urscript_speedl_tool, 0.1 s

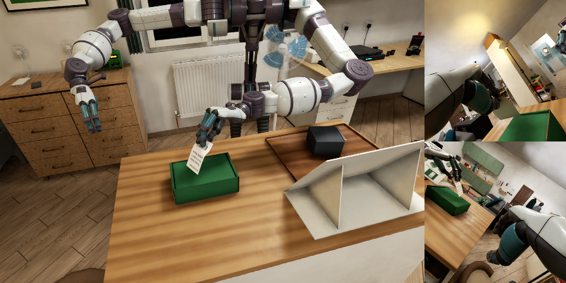R -481 457 792, 14 94 -31, 37 -34 -86, 50, tips 22 23 153, 30 93 155, 6 93 155. L -56 449 644, -56 62 -55, 43 79 44, 0, tips 20 -48 153, 33 -61 153, 6 -67 154. Base. Camera 640, -3 57 82, 100 5 0

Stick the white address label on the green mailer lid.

speedl(in_tool([0.000, 0.000, 0.000, 0.00, 0.00, 0.00]), a=5) # right
rq_move(148) # right
set_thumb([0.000, 0.000, 0.000]) # right
set_index([0.000, 0.000, 0.000]) # right
set_middle([0.000, 0.000, 0.000]) # right
speedl(in_tool([0.013, 0.000, 0.006, -0.04, -0.54, -0.36]), a=5) # left
rq_move(255) # left
set_thumb([0.000, 0.000, 0.000]) # left
set_index([0.000, 0.000, 0.000]) # left
set_middle([0.000, 0.000, 0.000]) # left
set_base([0.000, 0.000, 0.00])
